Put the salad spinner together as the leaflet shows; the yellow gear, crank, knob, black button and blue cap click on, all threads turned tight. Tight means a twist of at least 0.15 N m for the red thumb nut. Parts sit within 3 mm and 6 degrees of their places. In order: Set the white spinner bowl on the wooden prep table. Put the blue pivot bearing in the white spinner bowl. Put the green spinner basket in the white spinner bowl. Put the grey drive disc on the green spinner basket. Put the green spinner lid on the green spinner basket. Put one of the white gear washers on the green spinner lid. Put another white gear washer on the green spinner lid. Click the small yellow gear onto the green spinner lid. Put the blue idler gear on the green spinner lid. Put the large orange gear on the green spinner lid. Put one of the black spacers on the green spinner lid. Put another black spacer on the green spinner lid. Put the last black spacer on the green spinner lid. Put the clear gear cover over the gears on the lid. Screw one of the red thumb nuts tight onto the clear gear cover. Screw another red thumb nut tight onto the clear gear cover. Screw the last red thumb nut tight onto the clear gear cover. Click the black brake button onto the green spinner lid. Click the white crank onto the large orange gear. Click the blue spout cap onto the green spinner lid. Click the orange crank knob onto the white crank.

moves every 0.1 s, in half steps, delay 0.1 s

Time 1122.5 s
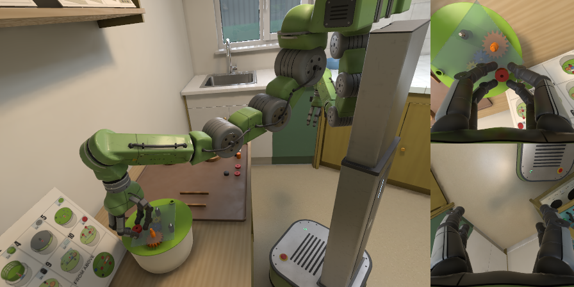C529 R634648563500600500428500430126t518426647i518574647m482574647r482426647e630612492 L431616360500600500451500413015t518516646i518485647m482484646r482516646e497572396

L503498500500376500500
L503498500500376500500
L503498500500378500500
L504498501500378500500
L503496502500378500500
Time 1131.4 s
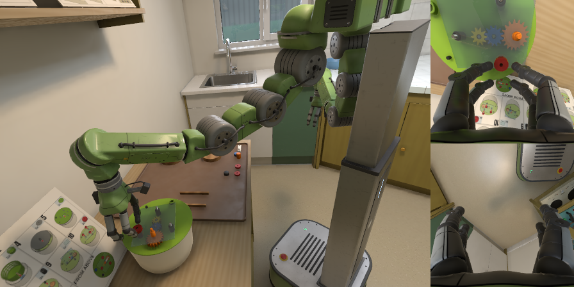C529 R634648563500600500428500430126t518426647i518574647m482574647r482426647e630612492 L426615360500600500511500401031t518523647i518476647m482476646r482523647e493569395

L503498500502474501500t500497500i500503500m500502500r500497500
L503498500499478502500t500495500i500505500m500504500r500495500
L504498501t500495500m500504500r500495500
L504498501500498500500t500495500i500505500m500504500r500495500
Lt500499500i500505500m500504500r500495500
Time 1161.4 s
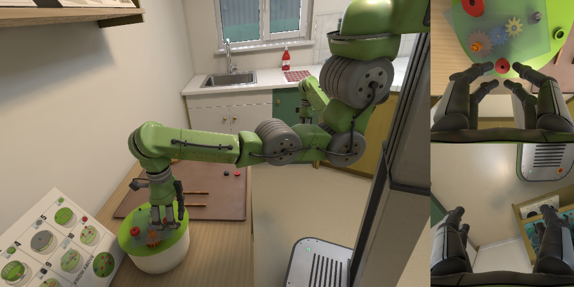C529 R606648533500600500453500412126t518426647i518574647m482574647r482426647e624613464 L456616365500600500517500599032t519525646i518477647m482484646r482513646e531569377

L494498501t500497500i500501499
L488498503i500501500
L482498504
L484500506500496500500i500501500m500502500r500498500
L490500503500472500500t499496500i500504500m500504500r500495500
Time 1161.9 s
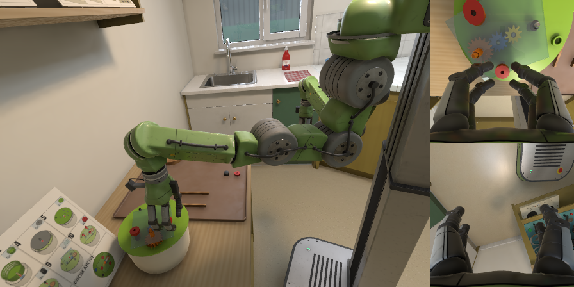C529 R606648533500600500453500412126t518426647i518574647m482574647r482426647e624613464 L453616365500600500517500599029t519522646i518477646m482478646r482522646e528568377

L499500502500440500500i500505500m500504500
L503498500500408500500t500496500m500504500r500495500
L503496500499390502500t500496500i500504500m500504500
L503498500499382502500i500505499m500505499r500495499
L502500501500380500500t500500501i500501500m500501500r500499500
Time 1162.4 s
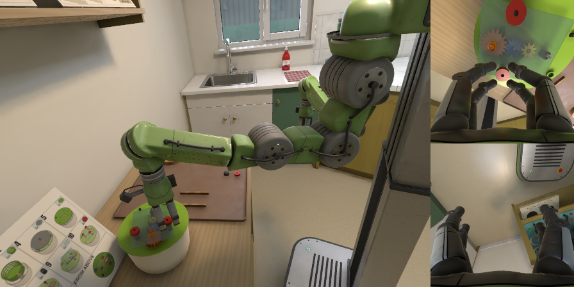C529 R606648533500600500453500412126t518426647i518574647m482574647r482426647e624613464 L452616365500600500449501586017t518516646i518483646m482484646r482516646e526571377

L502498501500380500500t500498500i500503499m500503499r500496499
L503498500500380500500t500500501i500500501m500499501r500501501e496512499
L503498500500378500500e500504500
L503498500500378500500t500501500e500498500
L503498500500378500500r500501500e502498501
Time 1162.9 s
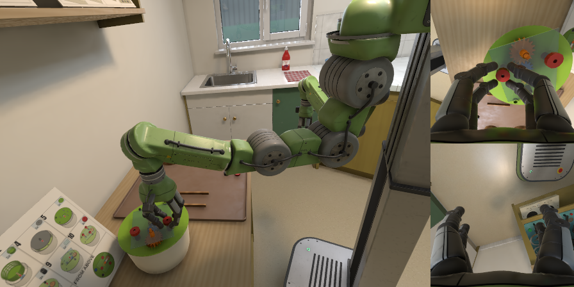C529 R606648533500600500453500412126t518426647i518574647m482574647r482426647e624613464 L452616365500600500400500495015t518516647i518484647m482485647r482515647e525575377

L503500500500380500500e500500500
L503498500500380500500e500502500
L502498501500380500500e500504500
L502498501500378500500e500502500
L502498501500378500500e500500500
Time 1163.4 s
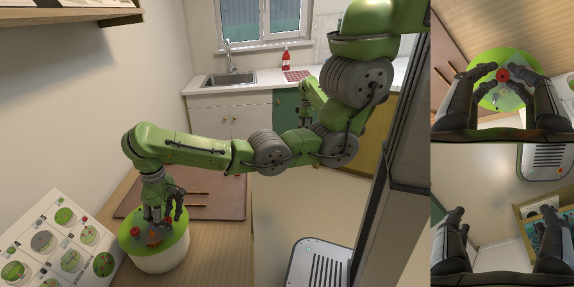C529 R606648533500600500453500412126t518426647i518574647m482574647r482426647e624613464 L452616365500600500457500410015t518516647i518484647m482484647r482515647e525576376

L503498500500380500500e500498500
L503500500500380500500e500502500
L503498500500380500500e500502500
L503498500500378500500e500500500
L502498501500378500500e500498500
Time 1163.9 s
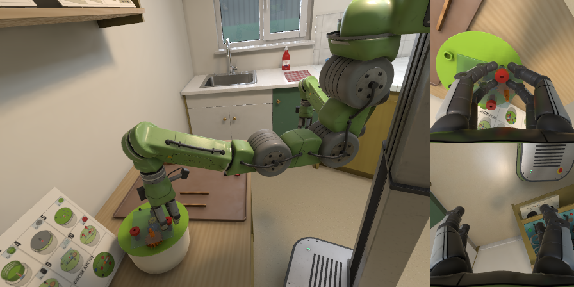C529 R606648533500600500453500412126t518426647i518574647m482574647r482426647e624613464 L452616365500600500560500420015t518516647i518484647m482484647r482515647e525576377

L502498501500378500500e500498500
L503498500500380500500e500502500
L503498500500380500500t500498500i500503500m500503500r500497500e500504500
L503498500500378500500t500495500i500506500m500506500r500495500e500504500
L502498501500380500500t500495500r500495500
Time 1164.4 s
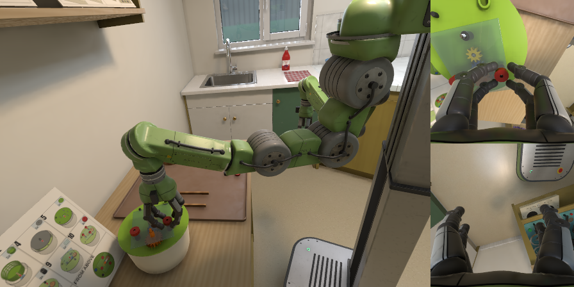C529 R606648533500600500453500412126t518426647i518574647m482574647r482426647e624613464 L452616365500600500599500516013t518515647i518486647m482486647r482514647e525576377

L503498500500394500500t500495500i500506500m500506500r500495500
L503498500499412502500t500495500i500501500m500506500r500495500e497514500
L503498500499446502500t500495500m500506500r500494500
Lt500495500
Lt500495498i500510497m500508497r500493497
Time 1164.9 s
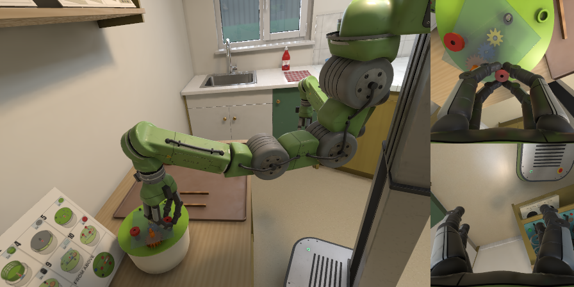C529 R606648533500600500453500412126t518426647i518574647m482574647r482426647e624613464 L452616365500600499562500579001t518507647i518490647m482493648r482507647e524578377

Lt500492496i500516494m500514493r500487494
Lt500491495i500517493m500516492r500485493
Li500516493m500516492r500485493
L503496502t500491496
L505496504
hold
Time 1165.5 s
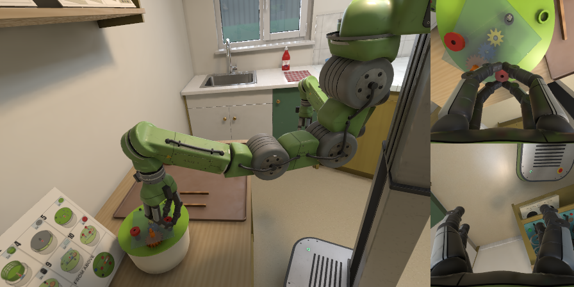C529 R606648533500600500453500412126t518426647i518574647m482574647r482426647e624613464 L452616365500600499562500578000t519503645i518496646m482497646r482504646e524579377

hold
hold
hold
L503496500500532500500
L503496500500568500500
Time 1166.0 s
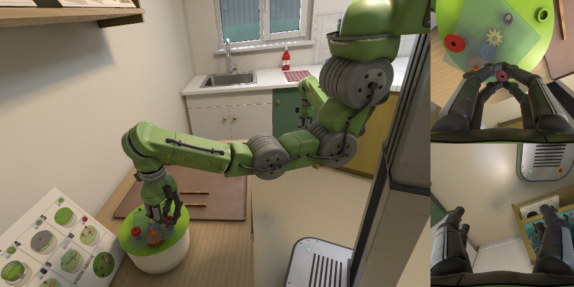C529 R606648533500600500453500412126t518426647i518574647m482574647r482426647e624613464 L452616366500600499562500578000t519503646i518497646m482498646r482504646e524579377

L503498500502596501500
L504498501500614500500t499492496i500515492m500514493r500484492e507478500
L504496501500620500500t499490495i500517491m500516491r500482490
L503496502500624500500t499489494i500520489m500518490r500480489
L503498500500624500500t499490495i500518490m500516491r500482490
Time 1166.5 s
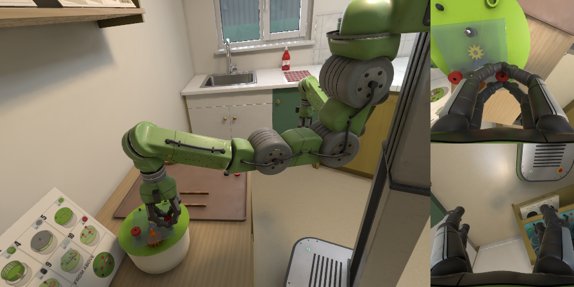C529 R606647533500600500453500412126t518426647i518574647m482574647r482426647e624613464 L452616366500600500600500506000t519502645i518496646m482498646r482505647e526574377

L503496500500622500500t499489494i500520489m500518490r500480489
L503496500500622500500
L503496500500624500500t499490495i500519490m500516491r500481490
L503496500500624500500
L503496500500624500500t499491495r500482490e502490501
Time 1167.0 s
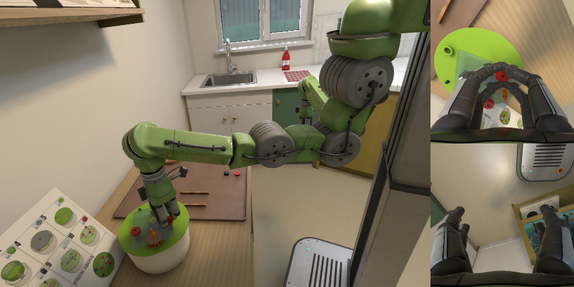C529 R606648533500600500453500412126t518426647i518574647m482574647r482426647e624613464 L452616366500600500550500413000t519502645i518496647m482498646r482505647e527569377

L504498501500622500500i500517491m500514492r500483491
L504496501500622500500t500489494i500520489m500518490r500480489e500498500
L503496500500624500500i500520489
L503496500500624500500e497502500
L503496500500624500500
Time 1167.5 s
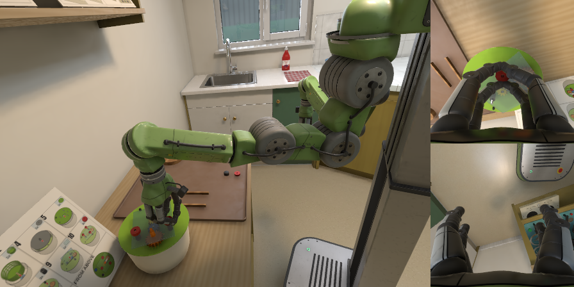C529 R606648533500600500453500412126t518426647i518574647m482574647r482426647e624613464 L452616366500600500445500416000t519502645i518495647m482498645r482505647e527567377

L503498502502622501500e500504500
L503496502502622501500e500506500
L503496500499622502500e499506502
L503496500499624502500r500478488
L502498501500624500500e499496502
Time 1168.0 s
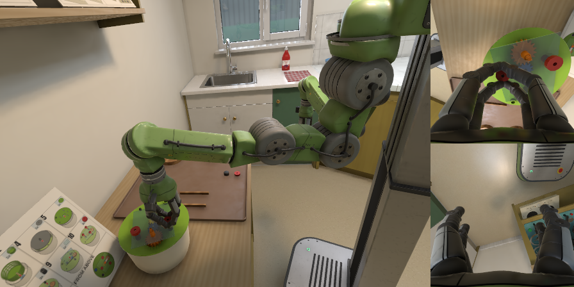C529 R606647533500600500453500412126t518426647i518574647m482574647r482426647e624613464 L452616366500600500401500511000t520502645i518495647m482499645r482506647e527568377

L502496501500624500500e497502500
L502496501500624500500e497502500
L503498500500624500500t499490495e500498500
L503498500500620500500m500517491r500478488
L504498501502606501500t499496497i500514492m500510495r500484492e502492501
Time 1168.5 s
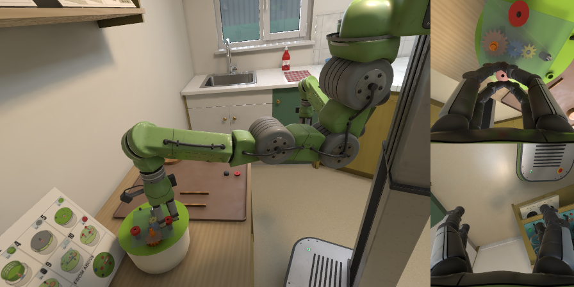C529 R606648533500600500453500412126t518426647i518574647m482574647r482426647e624613464 L452616366501600500466501594000t519501645i518495647m482499645r482507648e527567377

L504496501502586501500t499506500i500501497m500496499r500497496e500502500
L503496500500552500500t499513502i500491499m500486502r500507499
Lt499514503i500488501m500486502r500509500
Lt499512502i500488501m500487502r500510501
L503500502500500500500t500504501i500495501r500505501
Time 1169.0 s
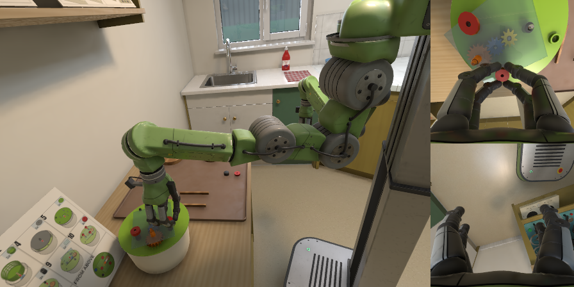C529 R606648533500600500453500412126t518426647i518574647m482574647r482426647e624613464 L452616366500600500527500596008t518513646i518488646m482490646r482511646e527566377

L502500501500494500500t500500499i500499500m500498500r500501500
L503498500500468500500
L503498500500436500500m500501500
L503498500500406500500t500499500i500501500
L503498500500388500500
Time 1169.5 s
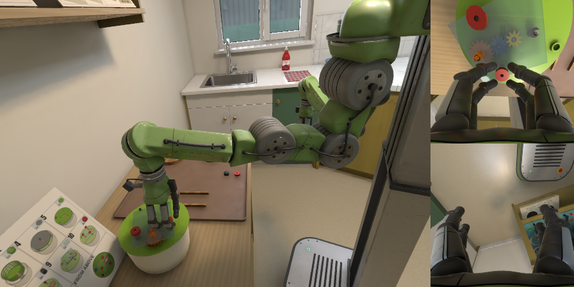C529 R606648533500600500453500412126t518426647i518574647m482574647r482426647e624613464 L452616366501600500505500600016t518516646i518484647m482484646r482516647e527567377

L503498500499380502500
L503500500499378502500
L502498501500378500500
L502498501500378500500
L502498501500378500500e497508500
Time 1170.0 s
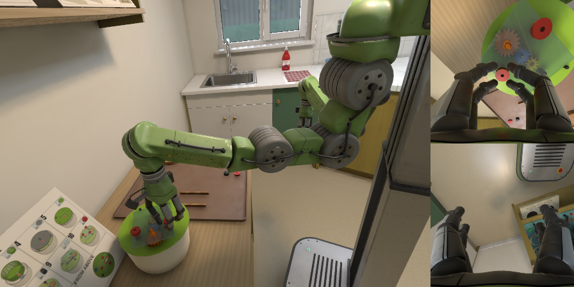C529 R606648533500600500453500412126t518426647i518574647m482574647r482426647e624613464 L452616366500600500416500554015t518515646i518484647m482484646r482516647e526574377

L503500500500380500500e500498500
L503498500500378500500e500496500
L504498501500378500500e500500500
L502498501500378500500e500500500
L502498501500378500500e498500499
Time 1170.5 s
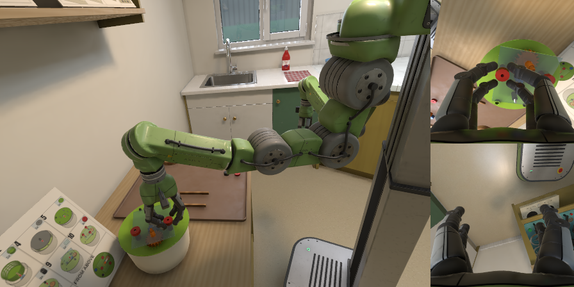C529 R606648533500600500453500412126t518426647i518574647m482574647r482426647e624613464 L452616366500600500414500450015t518515646i518484647m482484646r482516647e525575377

L502498501500378500500e498500499
L503498500500378500500e500500500
L503498500500378500500e500500500
L503498500500378500500
L503498500500378500500e500504500
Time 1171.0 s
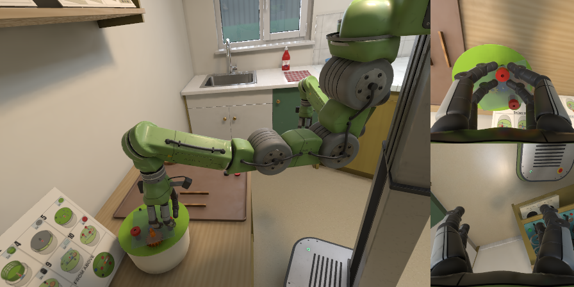C529 R606648533500600500453500412126t518426647i518574647m482574647r482426647e624613464 L452616366500600500505500400015t518515646i518484647m482484646r482516647e525575377

L503498500500380500500e500498500
L503498500500380500500e502496501
L502498501500378500500e500498500
L502498501500378500500e500502500
L503498500499378502500t500498500i500503500m500502500r500497500e500504500
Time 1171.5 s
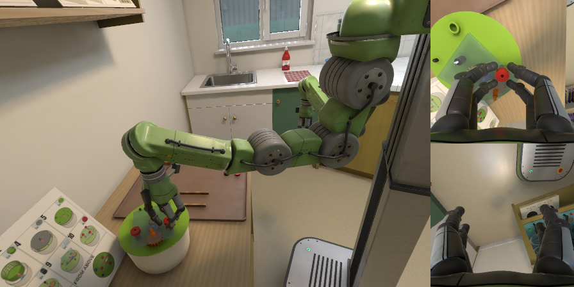C529 R606648533500600500453500412126t518426647i518574647m482574647r482426647e624613464 L452616366500600500591500458015t518515646i518484647m482484646r482516647e525575377

L503498500499378502500t500496500i500505500m500505500r500495500e500502500
L503498500500380500500t500496500i500506500r500495500
L503498500502394501500t500496500i500506500m500505500r500495500
L503498500500414500500t500496500i500506500m500505500r500495500
L503500500500450500500t500496500i500506500m500505500r500495500
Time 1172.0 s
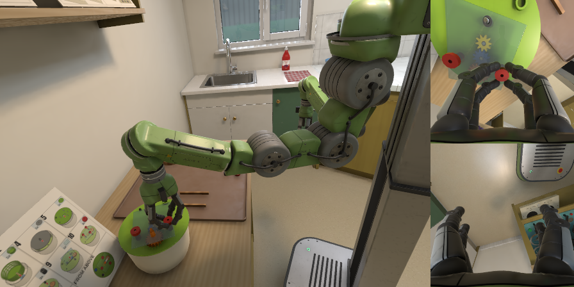C529 R606648533500600500453500412126t518426647i518574647m482574647r482426647e624613464 L452616366500600500581500558005t518511646i518490647m482489647r482511647e524577377

L502498501t500496500m500505500r500495500
Li500502499m500501499r500498499
L504498501500500500500t500495498i500509496m500508496r500492496
L503500500500506500500t500491495i500516491m500515492r500485492
L502498501500532500500t500490494i500518490m500517491r500484491
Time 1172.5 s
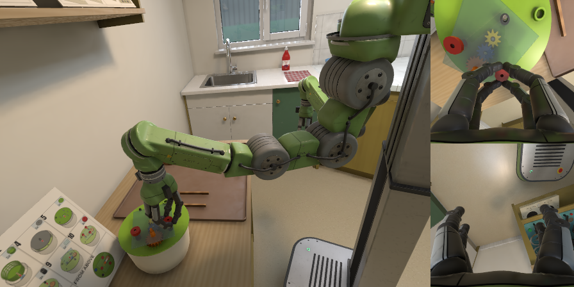C529 R606648533500600500453500412126t518426647i518574647m482574647r482426647e624613464 L452616366500600500566500575000t518507647i518494647m482492647r482506647e524579377

L502498501500566500500t500492496i500514493m500513494r500488494e506484502
L503496500500596500500m500513494r500487494
L503496500500612500500t500492496i500513494m500512494r500488494
L504498501499620502500t500491495i500515492m500514493r500486493
Re499502502 L504496501499624502500t500489495i500517491m500516492r500484492e509474501
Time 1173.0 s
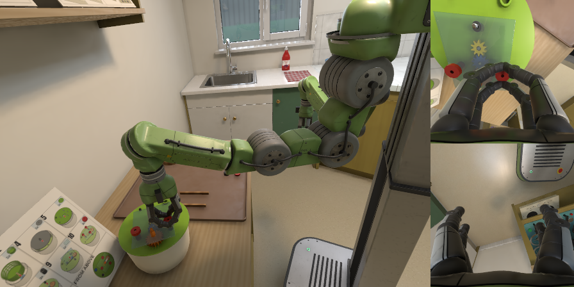C529 R606648533500600500453500412126t518426647i518574647m482574647r482426647e624613464 L452616366501600500598500522000t519505645i518498645m482497645r482503645e525575377

L503496500500624500500
L503498500500624500500m500516491r500484491
L503498500500622500500i500518490r500483491
L503498500500622500500t499489494m500516491r500482490
L503496500500624500500
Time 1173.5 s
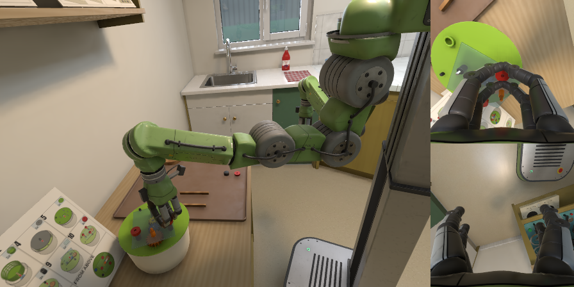C529 R606648533500600500453500412126t518426647i518574647m482574647r482426647e624613464 L452616366500600500564500423000t519505646i518497646m482497645r482503645e527569377

L503496500500624500500e500496500
L503498500500624500500
L503498500500622500500e499504502
L504496501500622500500
L503496502500624500500e499504502
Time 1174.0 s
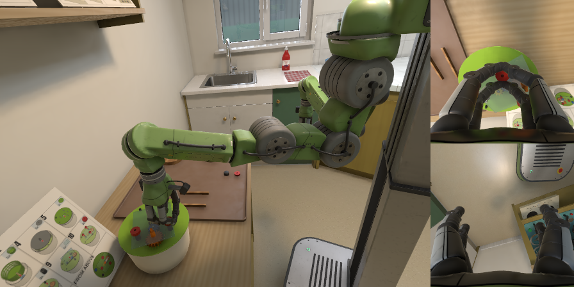C529 R606648533500600500453500412126t518426647i518574647m482574647r482426647e624613464 L452616366500600501460501408000t519504645i518498646m482497645r482503646e527567377

L502496501500624500500e497506500
L503498500499624502500
L503498500499622502500e502498501
L503498502500624500500e500502500
L503496502500624500500e497502500
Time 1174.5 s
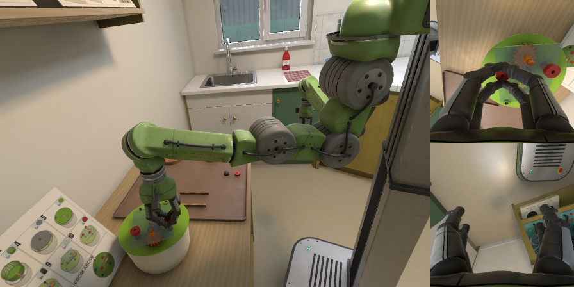C529 R606647533500600500453500412126t518426647i518574647m482574647r482426647e624613464 L452616365500600500400500495000t519504645i518498646m482497645r482504646e527567377

L502496501500624500500e498498499
L503496500500624500500e498500499
L503498500500624500500e498500499
L503498500500624500500
L503496500500620500500r500482490e500496500
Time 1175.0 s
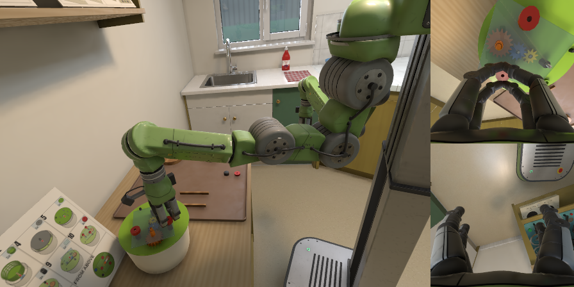C529 R606648533500600500453500412126t518426647i518574647m482574647r482426647e624613464 L452616366501600500451501587000t519504645i518498646m482498645r482504646e527567377

L503496502502606501500t500494497i500511494m500509495r500489494
L504498501502586501500t500504500i500498498m500497499r500502498
L503498500500552500500t500510502i500488501m500488502r500511501
Lt499512502i500486502m500487503r500512502
Li500486502m500487503r500512502
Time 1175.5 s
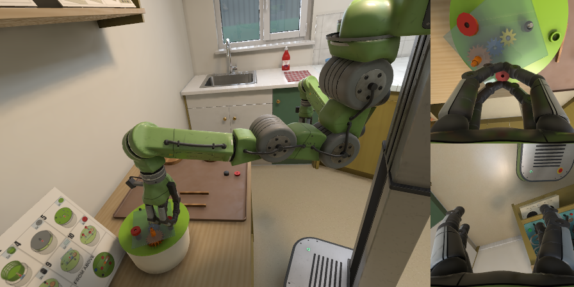C529 R606648533500600500453500412126t518426647i518574647m482574647r482426647e624613464 L452616366500600500531500595000t519508645i518495645m482495644r482506645e528565377

Li500494501m500494501r500505501
L502498501500494500500t500501500i500499500m500498500
L502498501500468500500t500499500r500499500
L503498500500434500500m500501500
L503498500500404500500
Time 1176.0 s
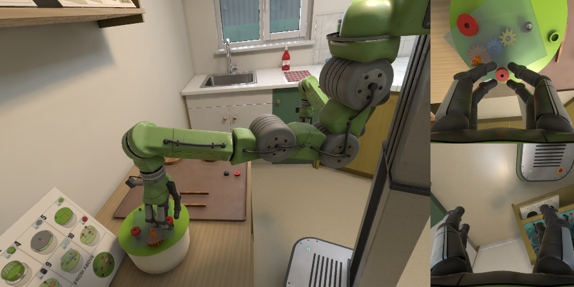C529 R606648533500600500453500412126t518426647i518574647m482574647r482426647e624613464 L452616366500600500524500597017t518516647i518483647m482484647r482516647e527566377

L503498500500388500500
L503498500500380500500
L503498500500378500500
L503498500500378500500i500501500
L503498500500378500500
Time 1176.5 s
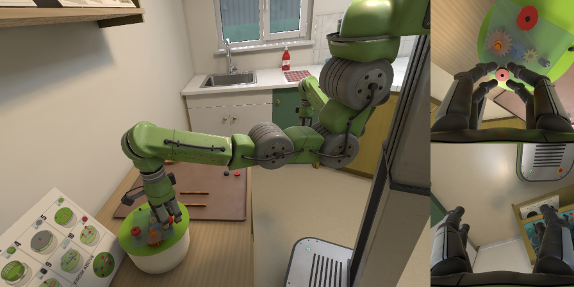C529 R606648533500600500453500412126t518426647i518574647m482574647r482426647e624613464 L452616366501600500433500574015t518515647i518484647m482484647r482516647e526571377

L502498501500378500500
L502498501500376500500e497508500
L502500501500376500500e502498501
L504500501500378500500e502496501
L504498501500378500500
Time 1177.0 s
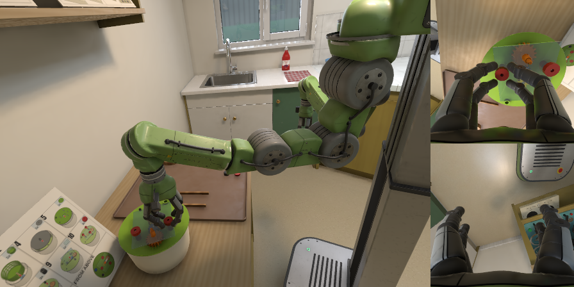C529 R606647533500600500453500412126t518426647i518574647m482574647r482426647e624613464 L452616366500600501404500473015t518515647i518485647m482484647r482516647e525575377

L503496500500376500500e497504500
L501498498500378500500e497498500
L502500501500378500500e500496500
L503498500500378500500e499500502
L503498500500378500500e497502500
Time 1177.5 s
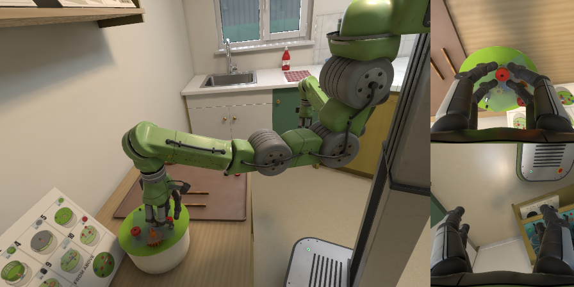C529 R606648533500600500453500412126t518426647i518574647m482574647r482426647e624613464 L452616366500600500480500402015t518515647i518485647m482484647r482516647e525575377

L503498500500378500500e497500500
L502498501500376500500e500500500
L502498501500378500500e500498500
L503498500500378500500e500498500
L503498500502378501500e500500500
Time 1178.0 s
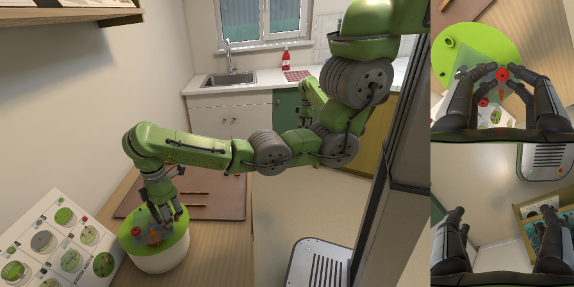C529 R606648533500600500453500412126t518426647i518574647m482574647r482426647e624613464 L452616366500600500578500437015t518515647i518485647m482484647r482516647e525576377

L503498500502376501500t500497500i500503500m500504500r500497500e500502500
L503498500500376500500t500495500i500506500m500506500r500495500e497502500
L503498500500380500500t500495500m500506500r500494500
L502498501500394500500t500495500i500506500m500506500r500494500
L503498500500414500500t500495500i500506500m500506500r500494500
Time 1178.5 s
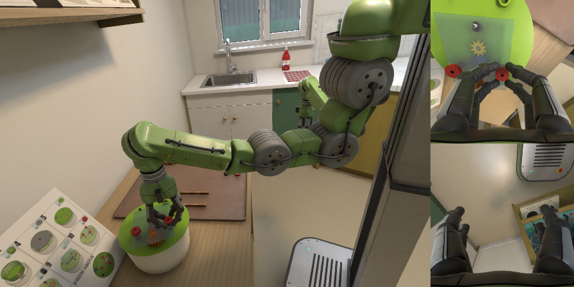C529 R606648533500600500453500412126t518426647i518574647m482574647r482426647e624613464 L452616366500600500591500541006t518511647i518489647m482489647r482511647e525576377

L502498501500450500500t500495500i500506500m500506500r500494500
Lt500497498i500505497m500506497r500495497
Lt500492496i500511494m500513493r500489494
Lt500489494i500516491m500518490r500483491
Lt500491496i500512494m500514493r500488494
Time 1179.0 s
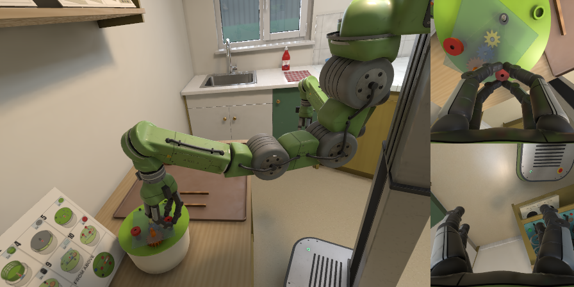C529 R606648533500600500453500412126t518426647i518574647m482574647r482426647e624613464 L452616366500600500568500574000t518507646i518494646m482494647r482506646e524579377

L503496500499504502500t500491496i500513494m500514493r500487494
L503496500499532502500
L503498500500566500500
L503498500500596500500t500491495i500514493m500515492r500486493e507478500
L503498500500612500500t500492496m500512494
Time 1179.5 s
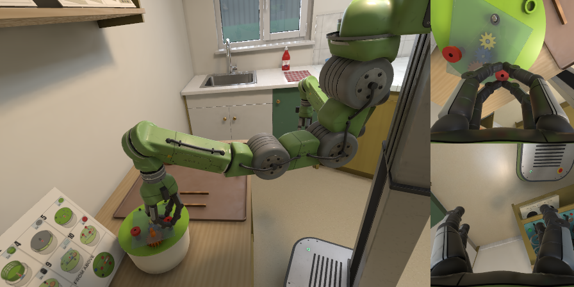C529 R606648533500600500453500412126t518426647i518574647m482574647r482426647e624613464 L452616366500600500583500556000t519505646i518497645m482497645r482503645e524578377

L504496501500620500500t499492496i500513493m500514493r500486493
L504496501500622500500t499490496i500515492m500516492r500484492
L503496500500624500500t499490495i500517491m500517491r500483491
L503498500500624500500
L503498500500624500500t499490495
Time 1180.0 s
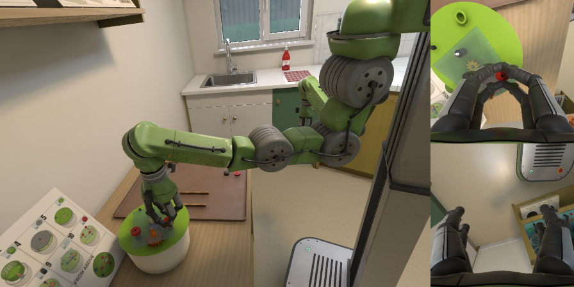C529 R606648533500600500453500412126t518426647i518574647m482574647r482426647e624613464 L452616366500600500590500456000t519503645i518497645m482498645r482504645e526572377

L504498501500622500500
L504496501500622500500
L503496500500624500500r500482491e502490501
L503498500500624500500i500518490
L503498500500624500500e500498500
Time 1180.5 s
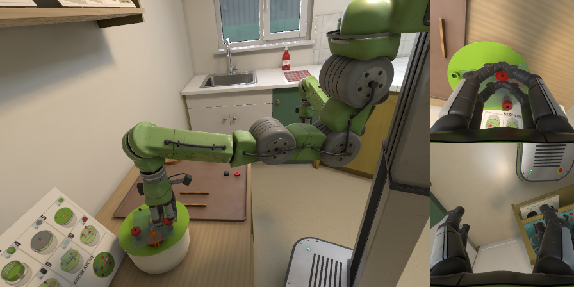C529 R606648533500600500453500412126t518426647i518574647m482574647r482426647e624613464 L452616366500600500501500400000t519502645i518497646m482498645r482504646e527568377

L503498500500622500500t499489494m500517491r500481490e499502502
L502498501500622500500e497504500
L502498501500622500500e499504502
L502498501500624500500
L503498500500624500500e500498500
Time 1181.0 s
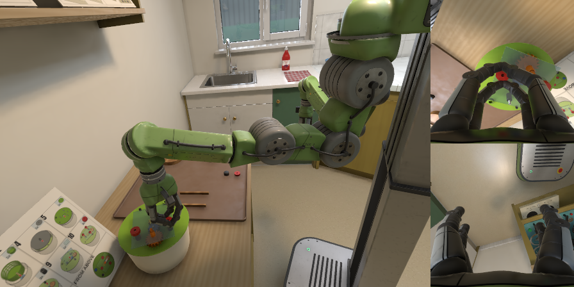C529 R606648533500600500453500412126t518426647i518574647m482574647r482426647e624613464 L452616366500600500411501454000t519502645i518496646m482499645r482505647e527568377

L502498501500624500500e500504500
L502498501502624501500i500519490
L503498500502624501500r500480489e502498501
L503498500499624502500e502504501
L503498500499624502500e500504503
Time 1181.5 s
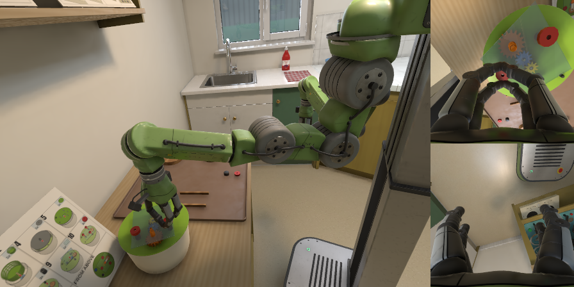C529 R606647533500600500453500412126t518426647i518574647m482574647r482426647e624613464 L452616366501600501419500559000t519502645i518496646m482499645r482506647e527567377

L502498501500624500500e500500500
L503498500500620500500
L503498500500606500500t500496497i500513493m500509495r500486492e502492501
L504498501500588500500t500506500i500500497m500496499r500499497e500500500
L503498500500552500500t500513502i500491500m500486502r500508499
